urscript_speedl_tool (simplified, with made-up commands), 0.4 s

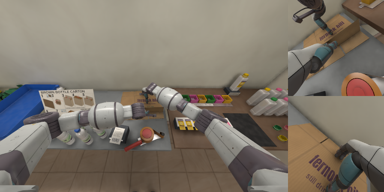R 16 741 703, 0 100 2, -25 -2 97, 98, tips 21 -3 153, 34 115 155, 9 117 155. L -16 701 388, 0 97 -23, 2 -23 -97, 34, tips 72 -128 92, 37 -177 120, 8 -187 128. Base. Head 0 46. Camera 1532, 0 71 70, 100 0 0

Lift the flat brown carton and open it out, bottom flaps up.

right: speedl(in_tool([0.001, 0.001, 0.001, 0.00, 0.00, 0.00]), a=5)
right: rq_move(34)
right: set_thumb([-0.001, 0.003, 0.000])
right: set_index([0.000, 0.000, 0.000])
right: set_middle([0.000, -0.002, 0.002])
left: speedl(in_tool([-0.116, -0.008, 0.048, -0.06, -0.18, 0.67]), a=5)
left: rq_move(176)
left: set_thumb([0.000, 0.000, 0.000])
left: set_index([0.000, 0.000, 0.000])
left: set_middle([-0.004, -0.003, -0.002])
set_base([0.000, 0.000, 0.000])
set_head([0.00, 0.00])
